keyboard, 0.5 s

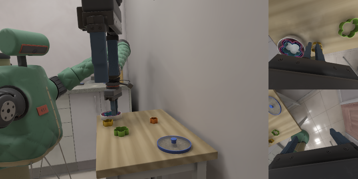R -48 22 336, 0 100 0, -5 0 -100, 110. L -109 256 866, 0 100 0, -29 0 -96, 14. Camera 316, -1 17 99, 100 5 0

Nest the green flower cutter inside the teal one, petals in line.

L> d27 f8 s98 q2
